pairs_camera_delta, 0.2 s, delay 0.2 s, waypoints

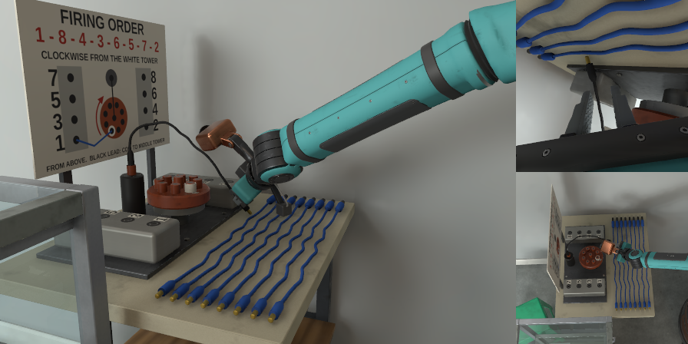R -33 53 979, -31 37 88, -65 60 -48, 26. Camera 1142, 0 -97 -22

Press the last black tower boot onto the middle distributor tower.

position x=+13 y=+12 z=+33 rotation rx=+1.7 ry=-1.0 rz=-4.2
